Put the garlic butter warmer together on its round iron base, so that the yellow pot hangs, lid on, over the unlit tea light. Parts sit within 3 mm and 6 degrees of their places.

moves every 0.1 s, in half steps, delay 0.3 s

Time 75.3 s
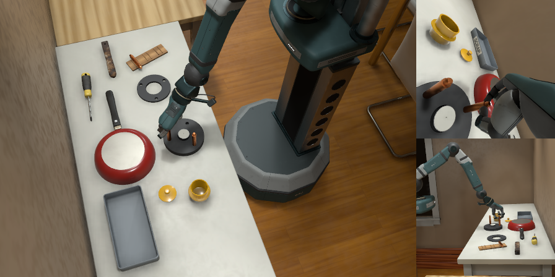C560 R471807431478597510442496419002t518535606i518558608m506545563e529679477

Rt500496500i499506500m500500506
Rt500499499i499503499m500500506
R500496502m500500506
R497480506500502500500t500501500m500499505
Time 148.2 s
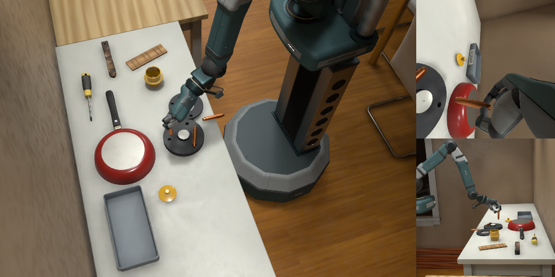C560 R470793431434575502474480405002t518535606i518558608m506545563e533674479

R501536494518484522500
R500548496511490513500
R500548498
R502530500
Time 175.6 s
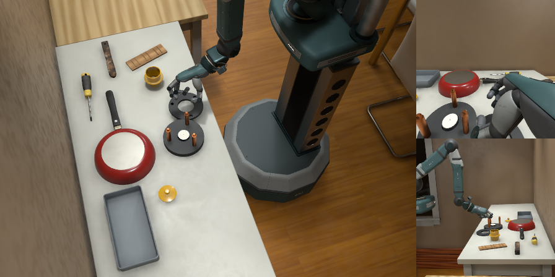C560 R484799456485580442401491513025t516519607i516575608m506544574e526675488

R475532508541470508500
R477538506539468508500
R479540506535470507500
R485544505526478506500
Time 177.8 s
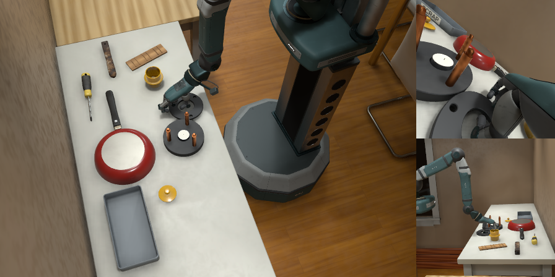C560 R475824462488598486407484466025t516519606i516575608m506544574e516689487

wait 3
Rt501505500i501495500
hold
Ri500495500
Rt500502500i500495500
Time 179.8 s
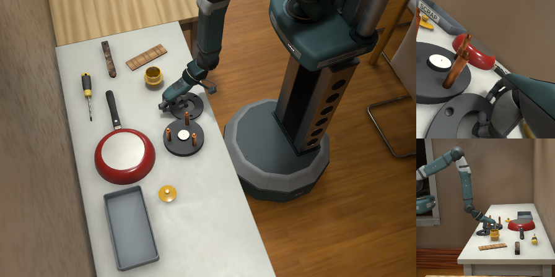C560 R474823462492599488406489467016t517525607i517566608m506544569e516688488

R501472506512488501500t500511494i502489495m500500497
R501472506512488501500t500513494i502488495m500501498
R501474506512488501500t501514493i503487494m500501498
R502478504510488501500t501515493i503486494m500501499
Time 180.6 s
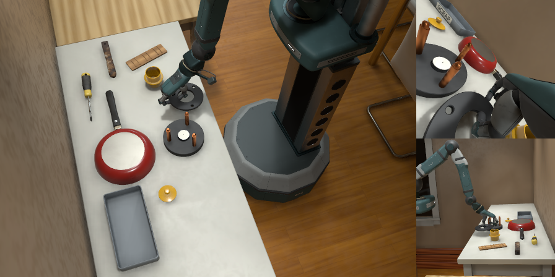C560 R474813465494600502412496453016t518524608i519566608m506545563e523677491

Rt500515492m499496500
hold
Rm499496501
R500498500502500498500
hold
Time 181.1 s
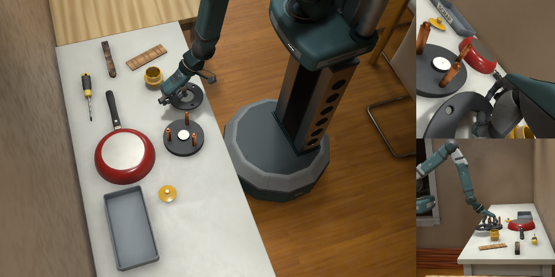C560 R474813465494600502412496453015t518524608i519566608m506543563e523676491

hold
hold
hold
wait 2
R500488500
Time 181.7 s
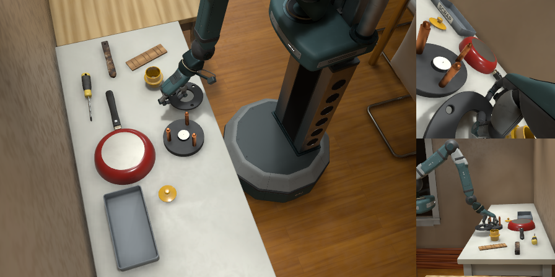C560 R474813465495600502412496453014t518525608i519567608m505540564e523676491

R500480500
R502470500
R502462500
R500438500
R501420492500498498500
R503424466502490498500
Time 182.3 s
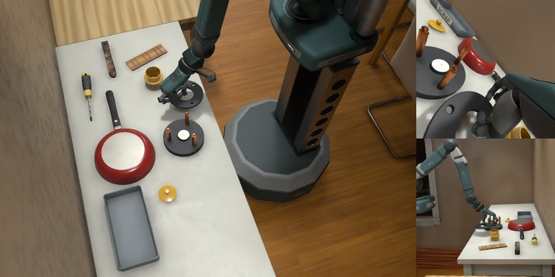C560 R474810465495600502412496453014t518525608i519567608m505540564e525674492

R502444434504482498500
R502472412504476500500
R503490402506474501500
R506498398504474500500
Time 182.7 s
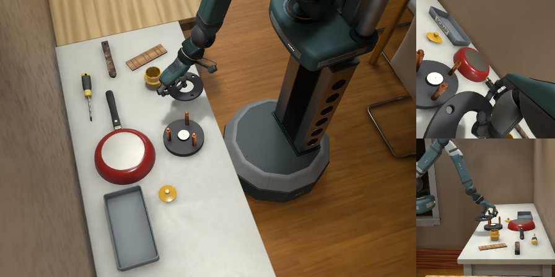C560 R475796462495600502413497450014t518525607i519567608m505540564e534664495

R506498398504476500500
R505506404504478500500
R506516416504482500500
R505528444502488498500
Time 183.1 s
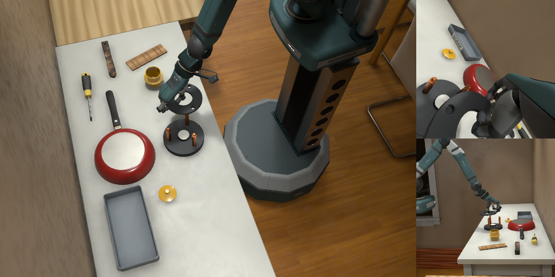C560 R475792443493600505424498436014t518525607i519567608m505540564e537665488

R505532470502494498500
R503520490500498500500
hold
R502498500
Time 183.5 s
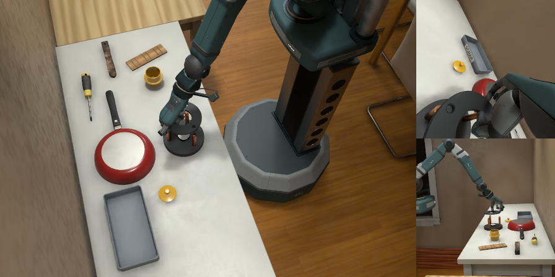C560 R475796426492599507433500426014t518525607i519567608m505540564e535672480

hold
hold
R502500500500498500500
R502504500500498502500
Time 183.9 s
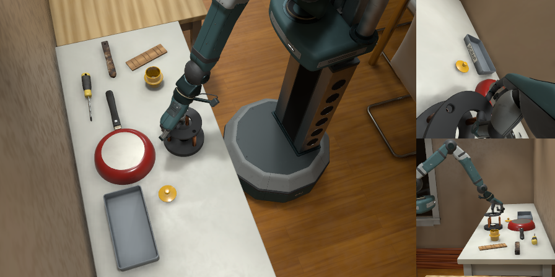C560 R475799425491599506433499426014t518525607i519567608m505540564e534674478

R502508502
R500510502
R500508502
R500508500
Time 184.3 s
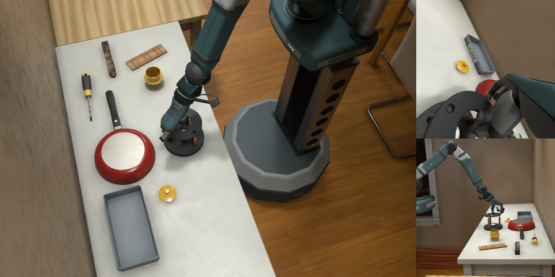C560 R476800425490599506434498425014t518525607i519567608m505540564e534674477

R502508500
R502508500
R500504500
hold
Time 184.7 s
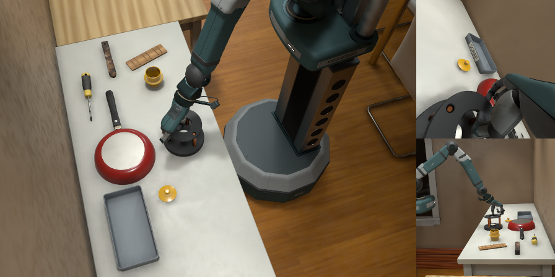C560 R475803425490599506434498425014t518525607i519567608m505540564e533676477

R500498502
hold
hold
hold
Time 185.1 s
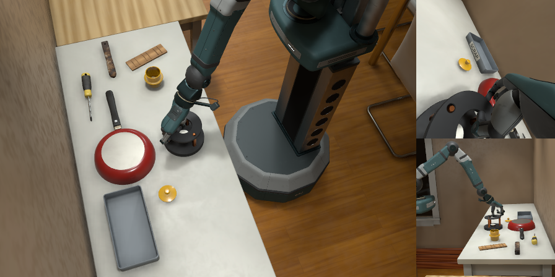C560 R475804425490599506434498425013t518525607i519567608m505540564e532677476

R500500500500500502500t500510495i501490496
Rt500502499i500498499
Rt500498500i500501500
Rt500496501i500503500
Rt499493500i499507500m500500501
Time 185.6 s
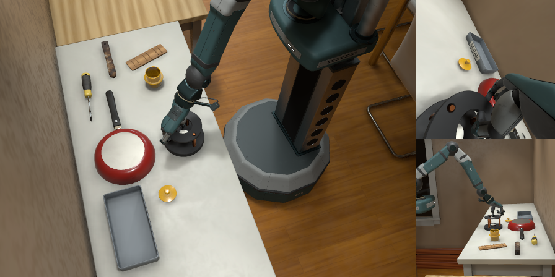C560 R475804425489599505434497425013t518525607i519567608m505540564e532677476

Rt498486507i498520509m501501505
Rt497485511i498517511m501502507
Rt497490509i498511509m501502507
Rt497496504m500502505
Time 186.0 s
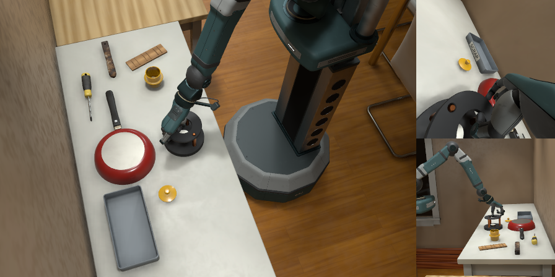C560 R475804425489599505434497425019t518521608i518570608m505540564e532677476

Rt498500501m500502504
Rt500500501
hold
hold
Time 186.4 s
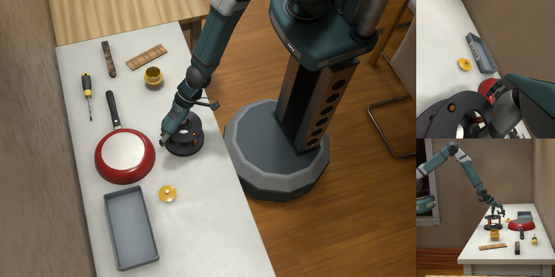C560 R475804425489599506434497425042t515508618i516587619m506542572e532677476

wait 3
R502496500
R502490500
R500484500
R500474500
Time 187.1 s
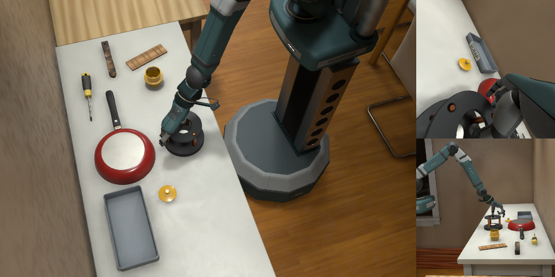C560 R475804425489599506434497425043t515508619i515586620m506544574e532677476

R500466502
R500460502
R497456508502498502500
R493458529503494508500
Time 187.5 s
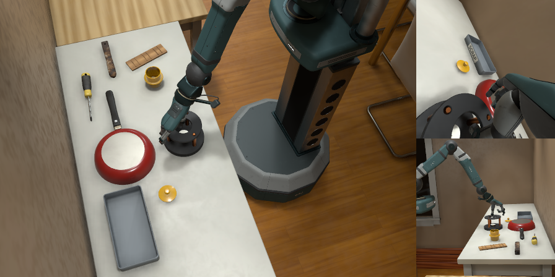C560 R476800425489599505434497425043t515508619i515586620m506544574e534675477

R489468555506492517500
R482486585510488525500
R478500602513486533500
R475508612517486536500
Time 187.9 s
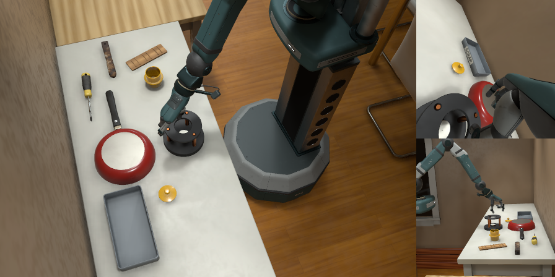C560 R474791429485599507436495423043t515508619i515586620m506544574e537669481

R475510614521488536500
R473510614523490536500
R473510612525492535500
R473510614527494535500
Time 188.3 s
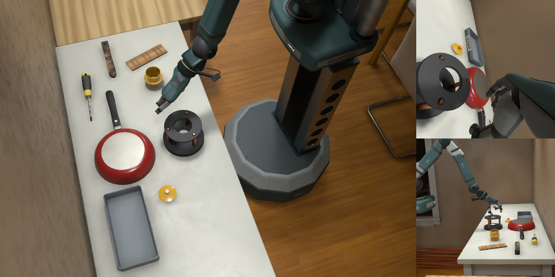C560 R469791450461591514446490416043t515508619i515586620m506544574e536665489

R473510614529496535500
R473516610531498533500
R477526596528500527500
R486542563518500518500
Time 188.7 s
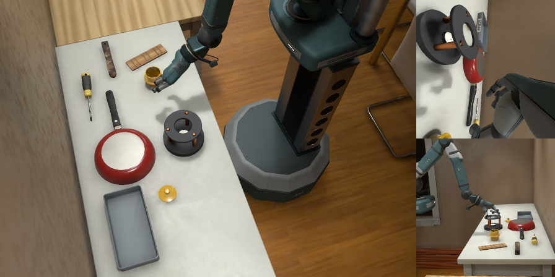C560 R463792474438574526453492412043t515508619i515586620m506544574e530667496

R493546529509500509500
R497530512
hold
hold
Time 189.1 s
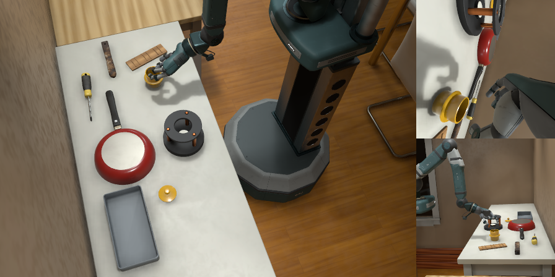C560 R459798490427558536455499411043t515508619i515586620m506544574e520676501

hold
R494512501
R489526505500502500500
R487532509
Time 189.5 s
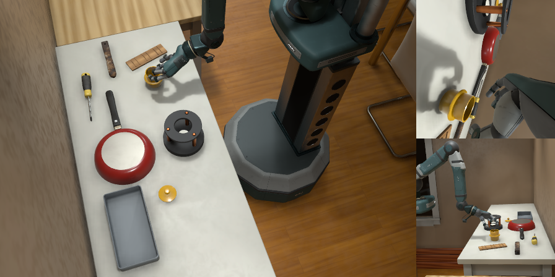C560 R459801491427557537455500411043t515508619i515586620m506544574e517679501

R489532507500502500500
R491528505500502500500
R491524505
R493520505500502500500
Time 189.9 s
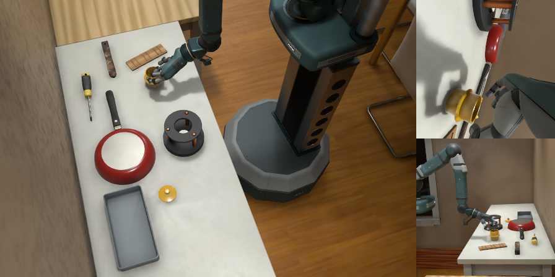C560 R457806492427557538453500411043t515508619i515586620m506544574e514684501

R494514503
hold
hold
hold
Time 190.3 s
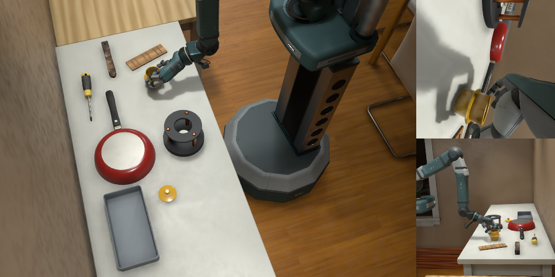C560 R455811494428557539452500412043t515508619i515586620m506544574e511689501

R500498502
R498496502
hold
hold
hold
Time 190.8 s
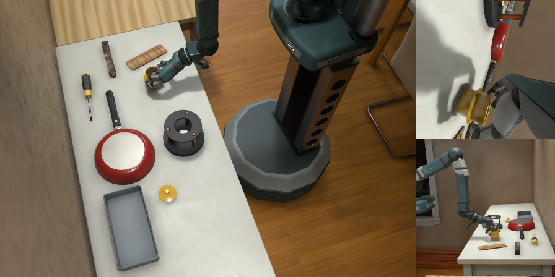C560 R455811494428557539452500412043t515508619i515586620m506544574e510690501

Rt500504493i500495493
Rt500505492
Rt500504492i500496492
Rt501505493i501496493
Rt501504497i501496495
Rt500500501i500499500
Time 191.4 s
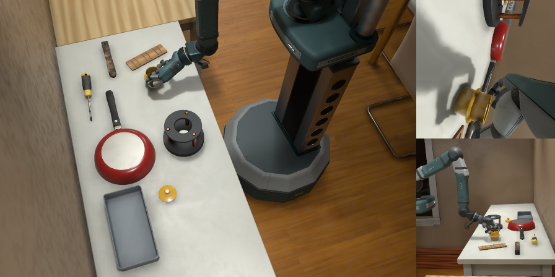C560 R455811494428557539452500412036t515512612i515581613m506544574e511689501

Rt499504502i500495502m500500499
Rt500509500i501490500m500500497
Rt501514498i502486497
Ri501487497m500500497
